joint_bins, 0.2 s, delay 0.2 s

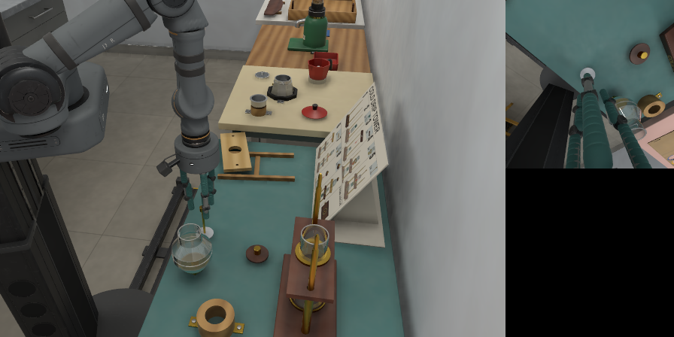R joints 85 -106 59 122 2 -1 -50, 348 -55 843, 0 0 -100, 93 -36 0, 44. Torso joints 876. Base. Camera 308 -861 1564, 16 78 -60, 98 -21 0

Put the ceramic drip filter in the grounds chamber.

128 128 130 123 123 133 131 15 128 128 128 128
